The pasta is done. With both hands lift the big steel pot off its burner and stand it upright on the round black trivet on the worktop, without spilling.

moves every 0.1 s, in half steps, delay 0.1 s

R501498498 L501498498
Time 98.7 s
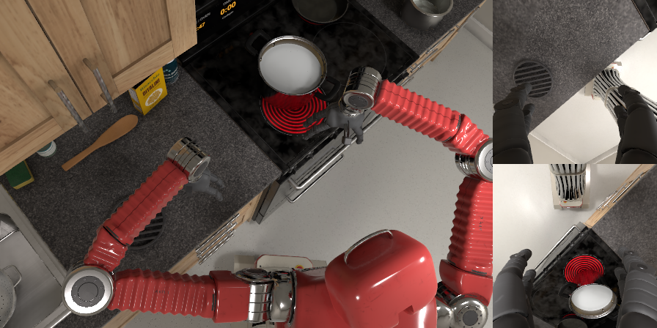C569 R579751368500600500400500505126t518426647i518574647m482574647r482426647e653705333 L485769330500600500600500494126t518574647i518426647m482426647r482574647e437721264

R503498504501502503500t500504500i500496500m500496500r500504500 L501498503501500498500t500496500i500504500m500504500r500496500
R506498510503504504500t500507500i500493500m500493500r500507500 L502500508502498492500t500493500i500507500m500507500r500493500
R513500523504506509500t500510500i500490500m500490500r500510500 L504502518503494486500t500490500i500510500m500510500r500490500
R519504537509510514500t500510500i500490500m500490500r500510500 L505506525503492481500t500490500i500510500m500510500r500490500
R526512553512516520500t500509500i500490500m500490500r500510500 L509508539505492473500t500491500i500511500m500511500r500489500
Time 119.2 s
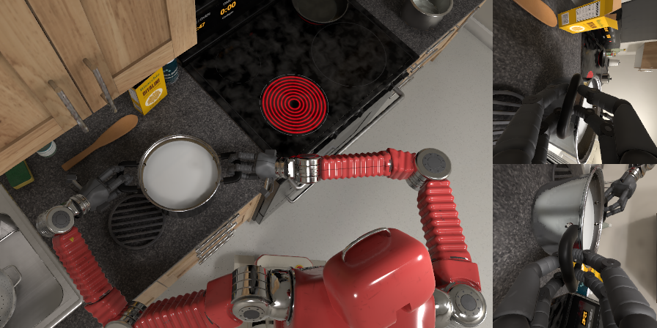C569 R511787354411543517457410506000t518491646i518500643m482503644r482494646e646754342 L434787345555547569536412531010t518511644i518485649m482494645r482504645e447787241

R502478488e497522496 L495476488504498502500
R493476483e488500501 L486476484
R485476476500498500500e481494501 L479476475
R476474469e470496500 L470474468504496502500
R466474462500496500500e460496499 L459474458
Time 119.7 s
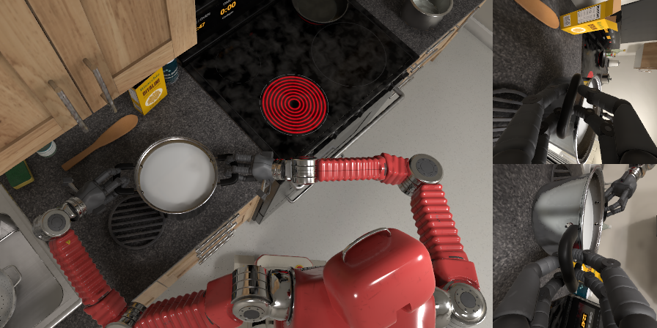C569 R508787352411543516457410506000t518491646i518500643m482503644r482494646e644762341 L431787342555547569536412531010t518511644i518485649m482494645r482504645e447787241

R456476454e449498498 L450474449503496504500
R448478449500496500500e439498495 L442474442503496504500
R441478446500496500500e434498492 L436476437504496502500
R438476442500496500500e429496489 L433476435504494502500
R440478443502496501500e432498487 L435476436
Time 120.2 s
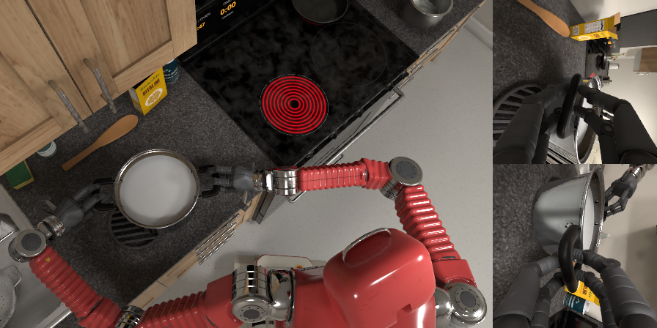C569 R493787342411544514457410505000t518491646i518500643m482503644r482494646e630764339 L417787329553547571535412532010t518511644i518485649m482494645r482504645e447785239

R444480448500496500500e438494485 L439476440503496504500
R453482452500496500500e445496484 L449478448503496504500
R463486460e456498485 L457484457
R476492469500498500500e465500488 L469492465503498504500
R489500478e481504492 L484498480
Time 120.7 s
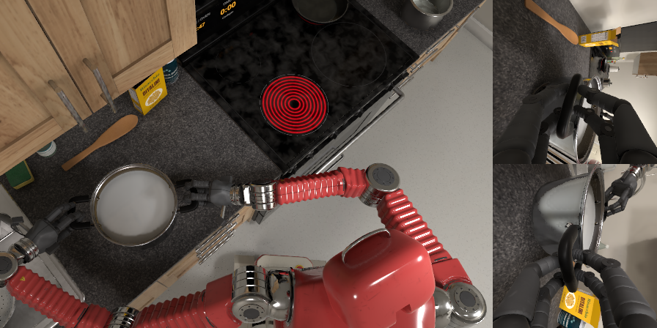C569 R479788331411544511457410503000t518491646i518500643m482503644r482493646e614766334 L402788316551547572534412533010t518511644i518485649m482494645r482504645e445780238

R502504488e493506496 L494502490
R509502491e499506497 L500500496
R508498493e503504499 L502496496
R509498491e500502500 L501496494
R507498490e500502500 L501496494
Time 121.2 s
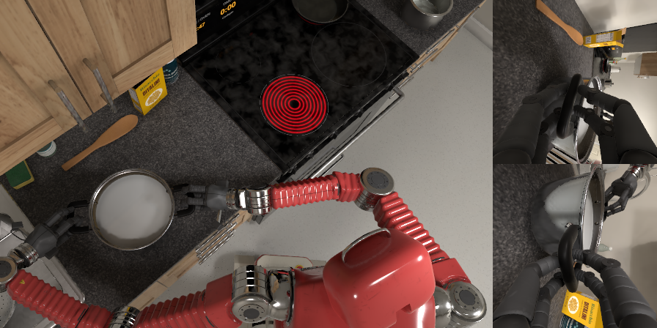C569 R477794330411544511456410503000t518491646i518500643m482503644r482493646e612770332 L401794315550547572534412533010t518511644i518485649m482494645r482504645e445781238

R508496493e500502500 L500496496
R507500495e500502500 L499502497
R505504496e500502500 L499506497
R505504496e500502500 L499506497t500479488i500543470
hold
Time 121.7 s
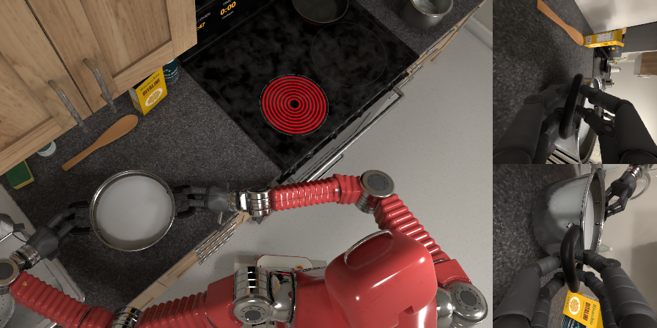C569 R478796330410543511457410503000t518492646i518500643m482503644r482494646e612772332 L401796315550546573535412532009t518514644i518488648m482495645r482504645e446782239

R502502496 Li500541471
hold
hold
R503490499500500500500 L499490497500500500500
hold
